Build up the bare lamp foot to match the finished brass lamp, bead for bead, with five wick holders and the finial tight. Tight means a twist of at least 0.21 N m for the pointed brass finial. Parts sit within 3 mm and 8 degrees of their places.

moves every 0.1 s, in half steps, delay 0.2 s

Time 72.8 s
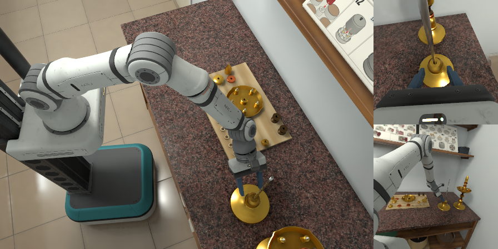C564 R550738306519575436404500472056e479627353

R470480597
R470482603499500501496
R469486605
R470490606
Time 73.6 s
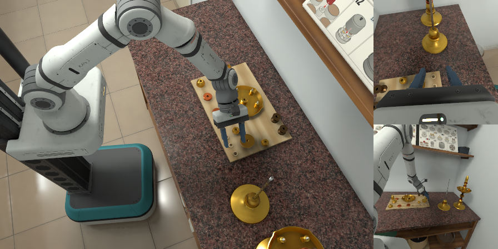C564 R538731347519574436404500472052e472614377

R474510604
R474516604
R477526599
R479534590
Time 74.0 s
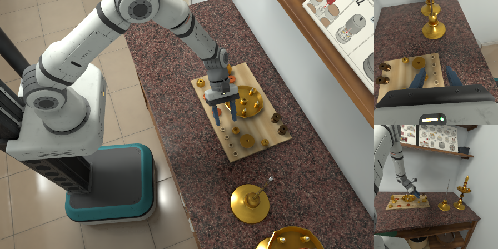C564 R532733369519574436404500472052e469614390

R484540573
R489544556
R494542536
R496534519
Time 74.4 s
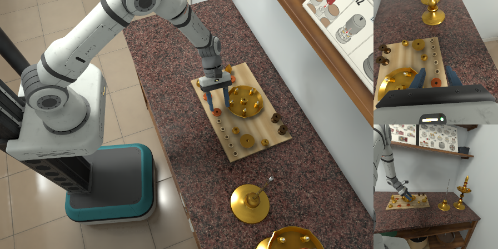C564 R529739385518574436404500472052e469619402

R499522507
R500512503
hold
R499502499
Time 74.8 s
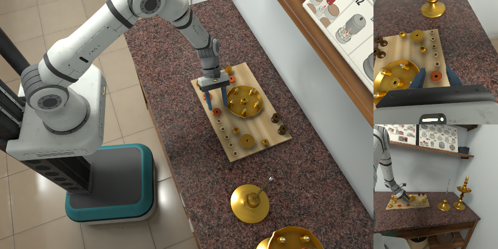C564 R528746390518574436404500472052e471625406

hold
hold
R500504500
R500514500
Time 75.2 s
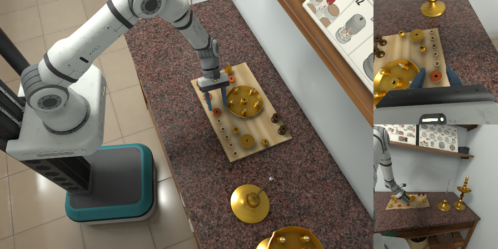C564 R528747390518574436404500472052e471626406

R500526500
R501534501
R501538501
R501536501
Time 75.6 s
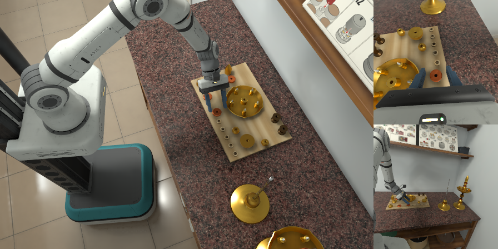C564 R528750390518574436404500472052e472628407

R500526500
R500514500
R500506500
hold
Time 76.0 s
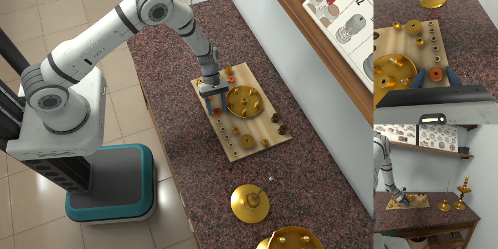C564 R528757390518574436404500472052e475633408

hold
R499498499500500500474
hold
hold
R500500500
